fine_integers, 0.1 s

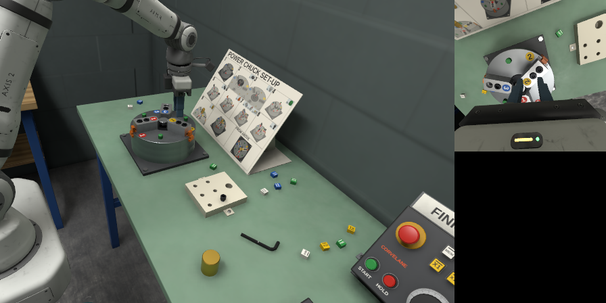R 578 163 1023, 0 1 -100, -31 -95 -1, 30. Base. Camera 146 -556 1474, 55 60 -58, 79 -61 12
57818,16350,102320,-30943,4979,-38,2963,0,0,0

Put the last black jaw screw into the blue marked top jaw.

57480,10660,101694,-31408,1037,-43,2963,-9,0,0
